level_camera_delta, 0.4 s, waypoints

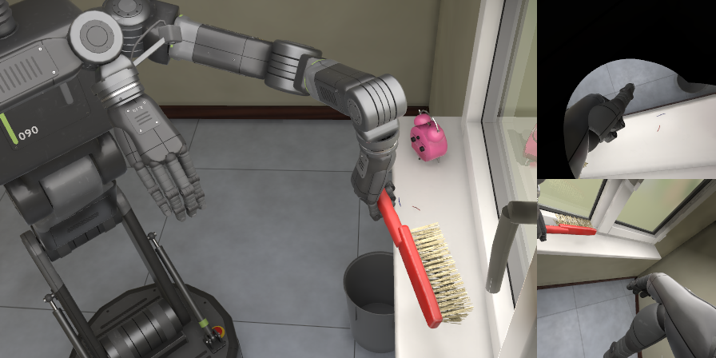R -195 598 608, 0 100 0, 61 0 -79, 96, tips 15 -12 123, 21 106 124, 4 106 125, -13 107 122, -28 104 102. L 150 772 723, 65 75 13, 73 -67 18, 0, tips 64 -95 80, 22 -47 70, 5 -42 67, -12 -46 71, -30 -56 81. Camera 867, -7 70 71, 99 10 0

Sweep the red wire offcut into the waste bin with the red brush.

R500500500500500500500 L434517485484471518500t500500500i500499498m500499496r500500499l500500500
